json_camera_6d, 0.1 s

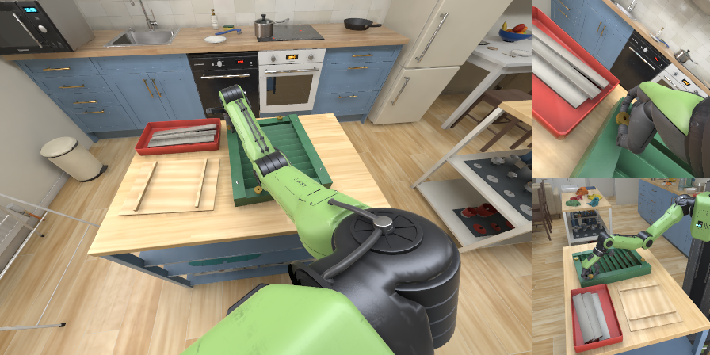R -154 -212 787, 0 62 79, -29 -75 59, 7, tips 12 32 107, 22 65 108, 6 44 71, -10 41 65. Base. Head -35 52. Camera 541, 0 -62 -79
{"arm": {"position": [-0.154, -0.212, 0.787], "rotation": [-0.957, 0.226, -0.179, -0.289, -0.753, 0.591], "gripper": 0.007, "thumb": [0.012, 0.032, 0.107], "index": [0.022, 0.065, 0.108], "middle": [0.006, 0.044, 0.071], "ring": [-0.010, 0.041, 0.065]}, "base": [0.000, 0.000, 0.000], "head": [-0.609, 0.906]}

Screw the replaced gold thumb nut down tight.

{"arm": {"position": [-0.155, -0.212, 0.788], "rotation": [-0.958, 0.226, -0.177, -0.287, -0.753, 0.592], "gripper": 0.000, "thumb": [0.019, 0.035, 0.105], "index": [0.019, 0.060, 0.106], "middle": [0.006, 0.044, 0.070], "ring": [-0.010, 0.041, 0.064]}, "base": [0.000, 0.000, 0.000], "head": [-0.608, 0.906]}
